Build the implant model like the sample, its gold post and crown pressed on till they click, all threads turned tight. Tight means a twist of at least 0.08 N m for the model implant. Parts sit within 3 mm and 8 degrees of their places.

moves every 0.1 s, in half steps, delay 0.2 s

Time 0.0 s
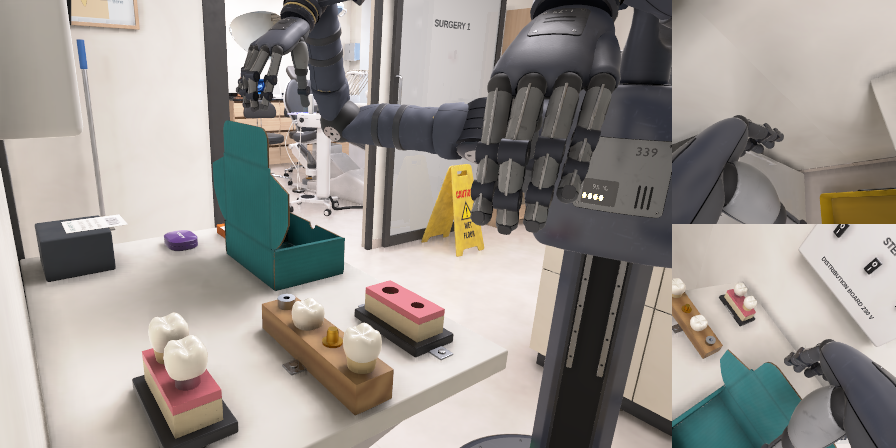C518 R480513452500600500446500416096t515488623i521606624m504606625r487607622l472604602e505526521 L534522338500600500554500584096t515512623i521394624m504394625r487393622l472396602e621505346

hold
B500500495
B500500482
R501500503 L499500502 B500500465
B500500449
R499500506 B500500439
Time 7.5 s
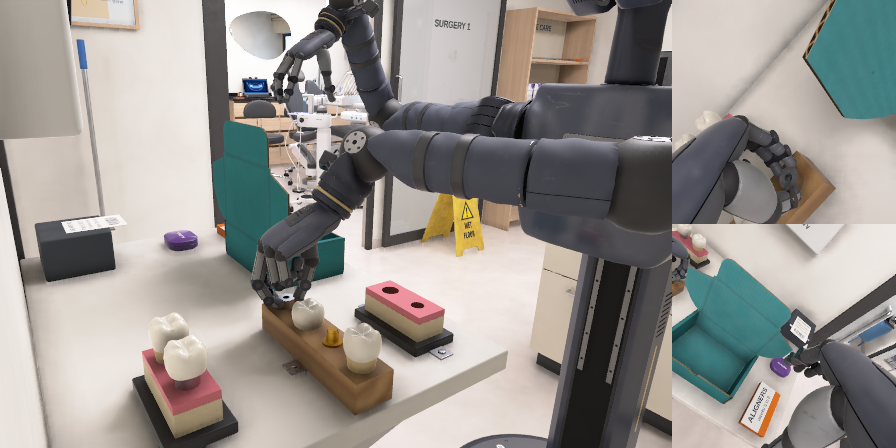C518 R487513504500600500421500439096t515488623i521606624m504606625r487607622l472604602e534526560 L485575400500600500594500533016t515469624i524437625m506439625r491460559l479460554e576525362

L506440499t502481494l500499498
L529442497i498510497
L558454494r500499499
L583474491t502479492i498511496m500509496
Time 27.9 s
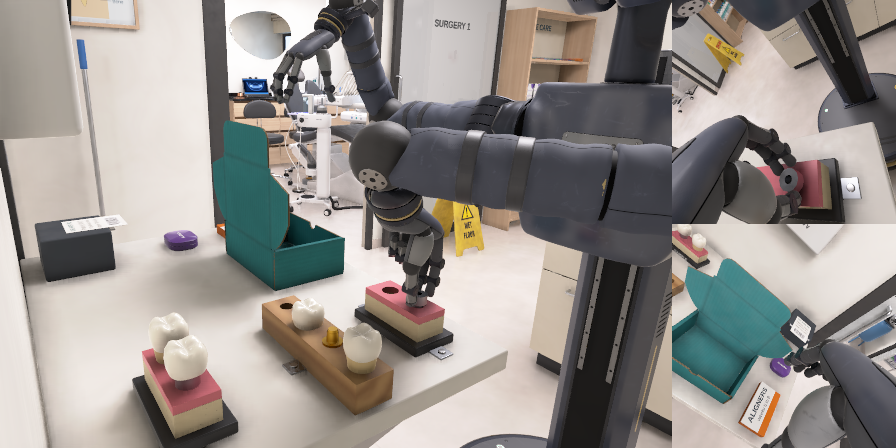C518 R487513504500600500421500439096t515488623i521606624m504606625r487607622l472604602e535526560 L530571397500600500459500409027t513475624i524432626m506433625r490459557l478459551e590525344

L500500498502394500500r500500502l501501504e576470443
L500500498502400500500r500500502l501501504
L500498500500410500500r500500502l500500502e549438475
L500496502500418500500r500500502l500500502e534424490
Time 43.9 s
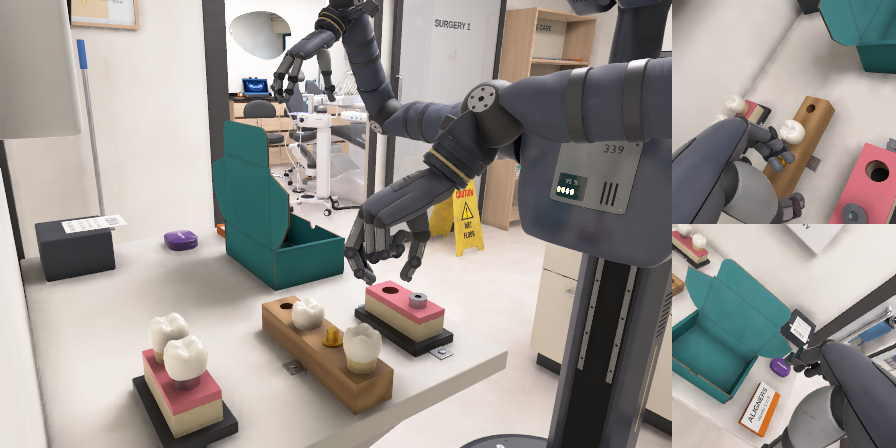C518 R487513504500600500421500439096t515488623i521606624m504606625r487607622l472604602e534526560 L516560386500600501599500511031t516476624i524430625m506431625r490460566l478460559e603501338

L462500475500464500500e471492527
L464500475500464500500
L464500475500464502500
L466500477500466500500
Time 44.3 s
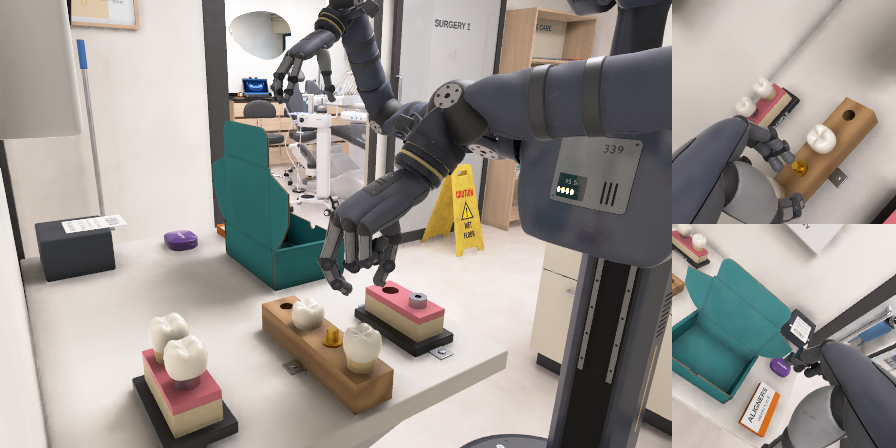C518 R487513504500600500421500439096t515488623i521606624m504606625r487607622l472604602e534526560 L508560381500600501592500538031t515476624i524430625m506431625r490460566l479461560e597500343

L471500480498470500500
L484500489
L496500497500496500500
hold
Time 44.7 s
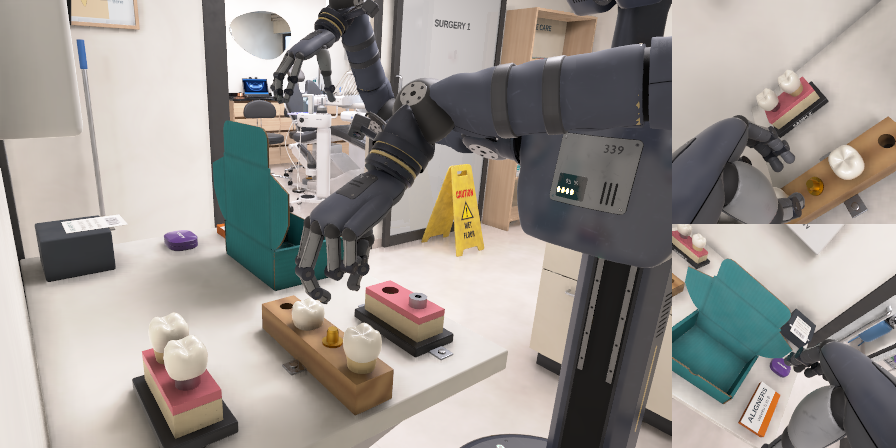C518 R487513504500600500421500439096t515488623i521606624m504606625r487607622l472604602e534526560 L502560377500600500583500556031t515476624i524430625m506431625r490460566l479461560e592500348

hold
L500512498t500501500
L500526500t500496500i499503500m500502500r500500499l500500499
L500538500t500498500i500503500l500499500
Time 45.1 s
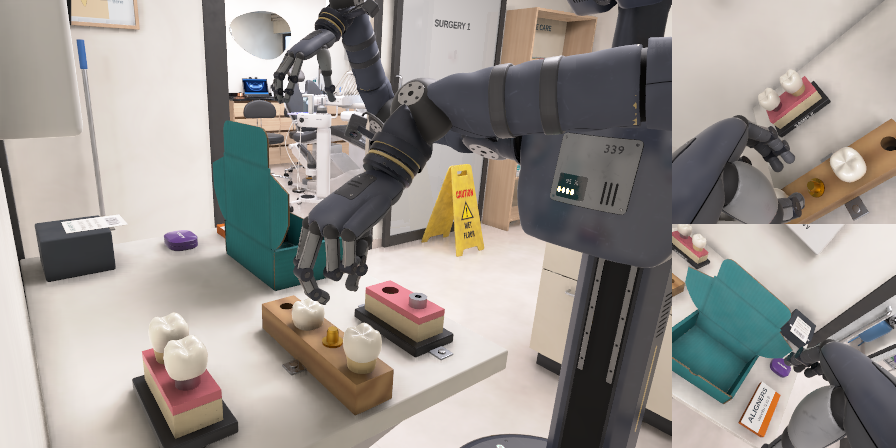C518 R488513504500600500421500439096t515488623i521606624m504606625r487607622l472604602e534526560 L502561377500600500583500556031t515476624i524430625m506431625r490460566l479461560e591501348

L500542500t499496500i500505500m501504500e494514501
L500540500t500499500i500501500m501500500
L502532500t500492498i499504499m500504499r500500499l500500499
L502526500t500499500i500501500m500501500r499500500l500501500
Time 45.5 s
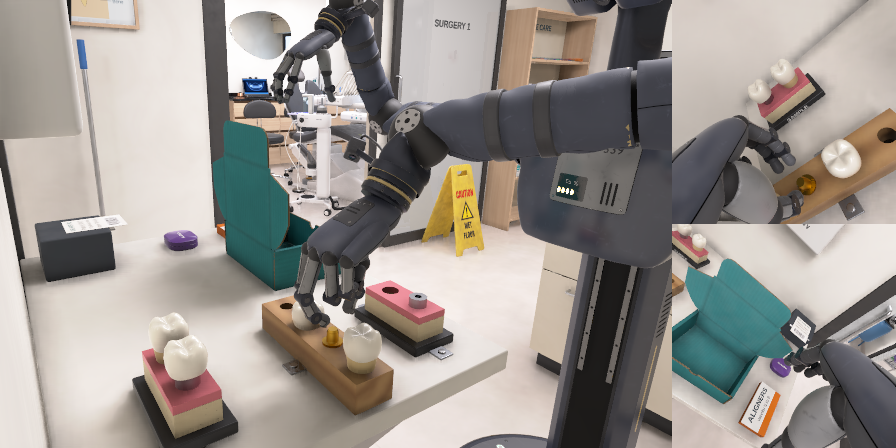C518 R487513504500600500421500439096t515488623i521606624m504606625r487607622l472604602e534526560 L502569376500600500583500556024t515473624i524434625m507434625r490460566l479460560e590504348

L500522498t501492498i499505499m499504499r500500499l500500499
L500514500t500502501i500499500m500499501r500500501l500500501
Lt500496500i500502500m500502500r500499500l500500499
L500500500t499505502i501498501m500498501r500500501l500500501
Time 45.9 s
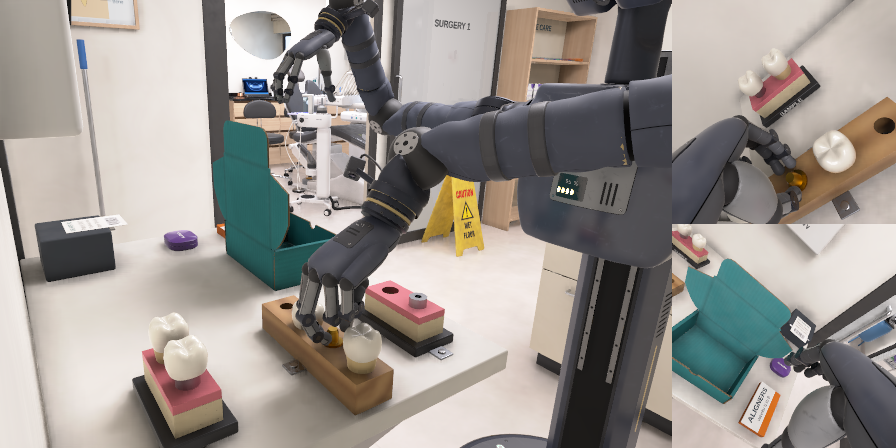C518 R487513504500600500421500439096t515488623i521606624m504606625r487607622l472604602e534526560 L502574376500600500583500556016t516468623i523437625m506436624r490460565l479461559e589507348

Lt499500501i501502501m500503501
Lt500498501i500504501m500504501
Lt500495500i500506500m500505500
Lt500495500i500507500m500506500
Lt500495500i500507500m500506500
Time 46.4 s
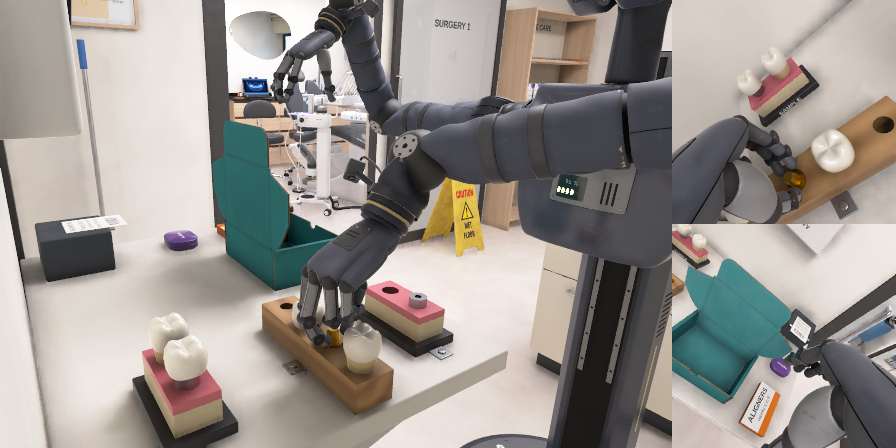C518 R487513504500600500421500439096t515488623i521606624m504606625r487607622l472604602e534526560 L502574377500600500583500556015t515468625i524438626m506438626r490460566l478461560e589507348

Lt500500499i500502500m500505500
Li499501499m500506500
Lt501494499i499506498m500502499
Lt502484496i498510497m500505497r500499498l500500498
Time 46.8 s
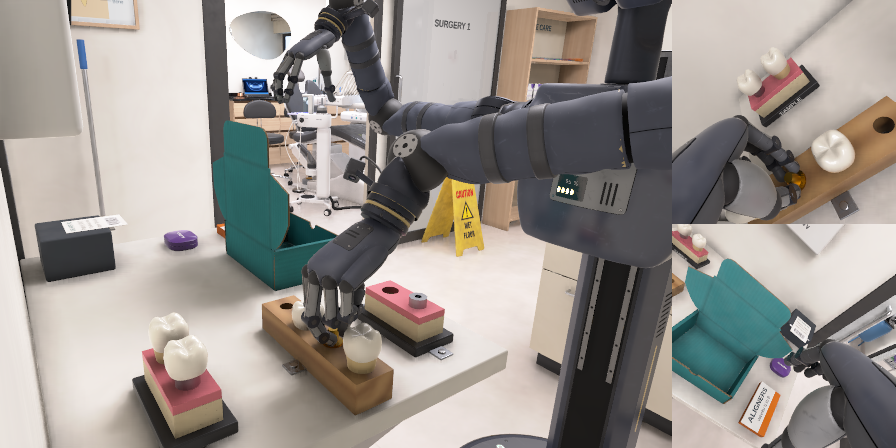C518 R487513504500600500421500439096t515488623i521606624m504606625r487607622l472604602e534526560 L502574376500600500583500556008t515467625i524442627m506444626r490460566l478461560e589507348

Lt502480494i498512496m500506496r500500497l501500497
hold
Li497512496r500500497l501499497
Lm499506497r500500497
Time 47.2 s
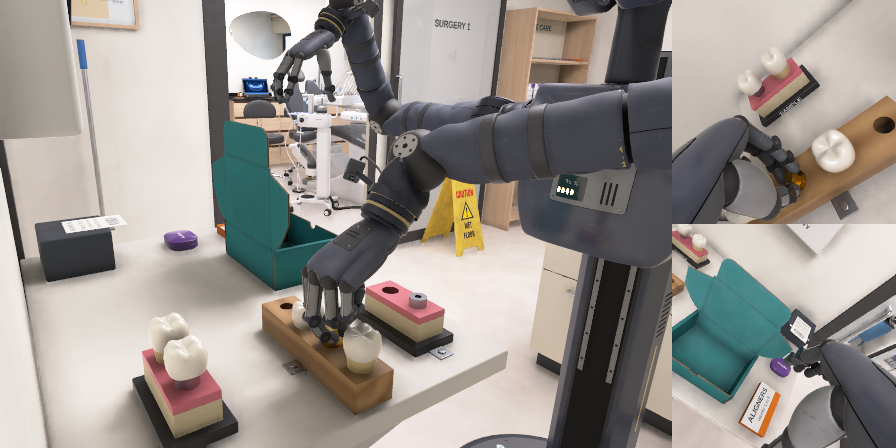C518 R487513504500600500421500439096t515488623i521606624m504606625r487607622l472604602e534526560 L502574376500600500583500556005t515464624i525443626m507446625r490460564l479461558e589507348

Ll500500498
Lr500500497l500500498
L500498500
L500484500i497513495r500499497l500499498
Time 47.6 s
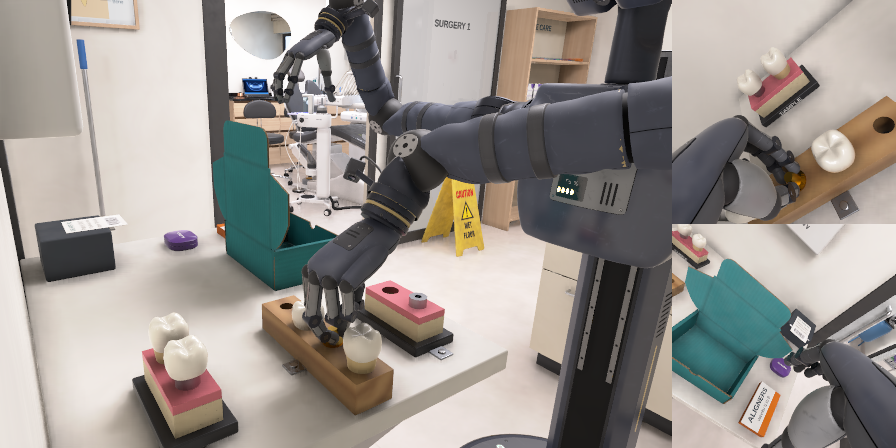C518 R487513504500600500421500439096t515488623i521606624m504606625r487607622l472604602e534526560 L502574377500600500583500556004t514464624i525443627m506446625r490460561l479460555e589507348

L502466500
L504442501r500499498l500499498
L511428506e514458503
L536444525e521456498
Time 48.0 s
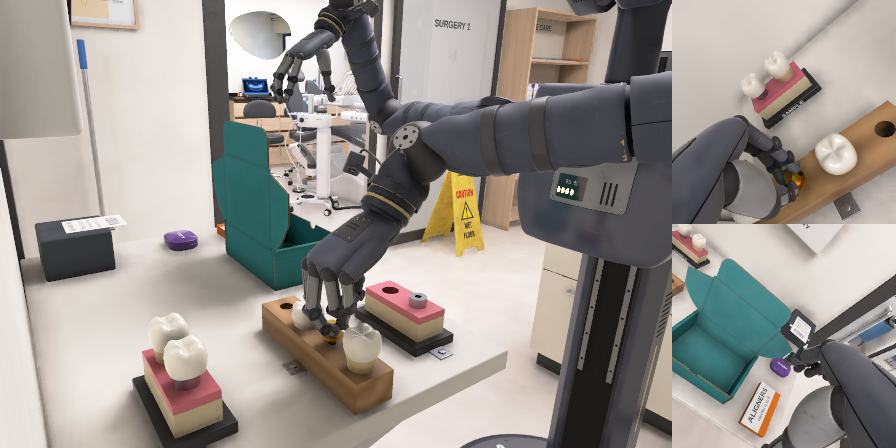C518 R487513504500600500421500439096t515488623i521606624m504606625r487607622l472604602e534526560 L502571377500600500583500556004t514464624i525443627m506447625r491459558l479459553e590505348

L563472544t504484494r499499499l500499499e524466492
L578492553t505483494i496513495e524474490
L580500553t505481493i496515494m500506497r499499499e520476493
L578504553t505479492i495516494m500507496r500499499
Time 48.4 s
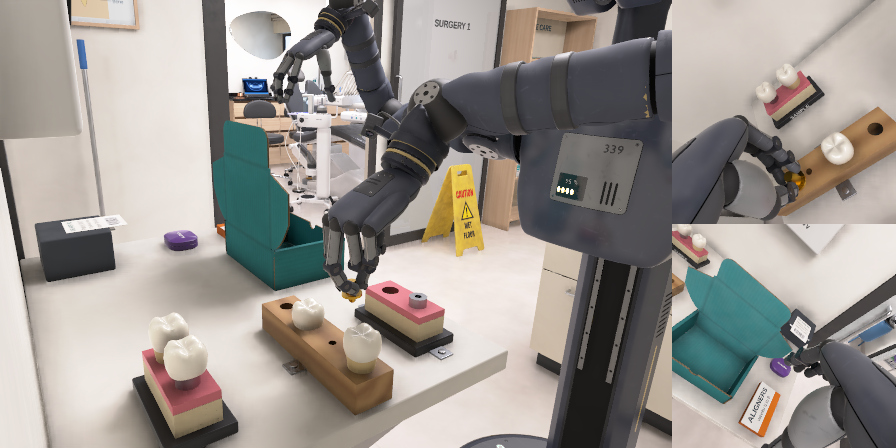C518 R487513504500600500421500439096t515488623i521606624m504606625r487607622l472604602e534526560 L511559383500600500583500556003t514463624i525443627m506447625r490458557l478458552e595496346

L570502550t505477491i495517493m500508496
L554502538
L538502525t504478491m499507496
L520502514t503481493i497517493m499505497
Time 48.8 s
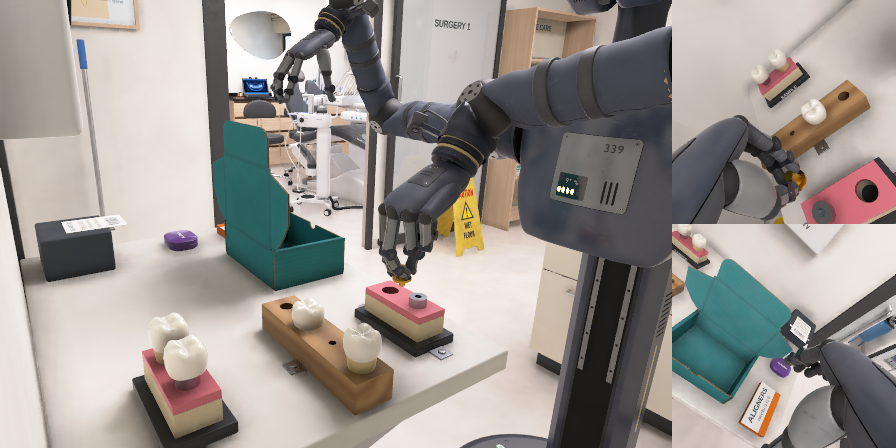C518 R488513504500600500421500439096t515488623i521606624m504606625r487607622l472604602e535526560 L527560394500600500583500556003t515463624i524442627m506448624r490457556l478458551e598493346

Lt502484494i497515494m499503498
Lm500502499
hold
L500502500
